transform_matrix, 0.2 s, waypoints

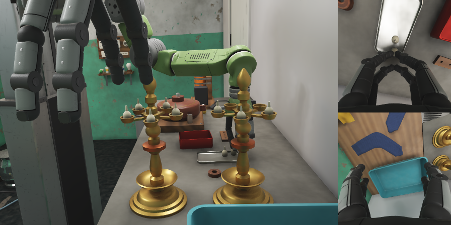R 385 -513 342, 0 0 -100, 0 100 0, 126, tips 18 -74 147, 18 74 147, -18 74 147, -18 -74 147. L 458 123 36, 0 0 -100, -51 86 0, 0, tips 18 6 148, 18 -9 147, -18 -7 146, -18 6 146. Base. Camera 540 -766 391, -31 91 -27, 95 31 -6
right matrix: -1.000 0.000 0.001 0.385 0.000 1.000 -0.001 -0.513 -0.001 -0.001 -1.000 0.342; gripper: 0.126; thumb: 0.018 -0.074 0.147; index: 0.018 0.074 0.147; middle: -0.018 0.074 0.147; ring: -0.018 -0.074 0.147
left matrix: -0.862 -0.507 -0.001 0.458 -0.507 0.862 0.000 0.123 0.001 0.001 -1.000 0.036; gripper: 0.000; thumb: 0.018 0.006 0.148; index: 0.018 -0.009 0.147; middle: -0.018 -0.007 0.146; ring: -0.018 0.006 0.146
base: 0.000 0.000 0.000

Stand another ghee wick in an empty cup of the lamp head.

left matrix: -0.862 -0.508 -0.002 0.458 -0.508 0.862 0.000 0.123 0.001 0.001 -1.000 0.035; thumb: 0.018 0.000 0.145; index: 0.018 0.000 0.144; middle: -0.018 -0.002 0.144; ring: -0.018 0.000 0.144
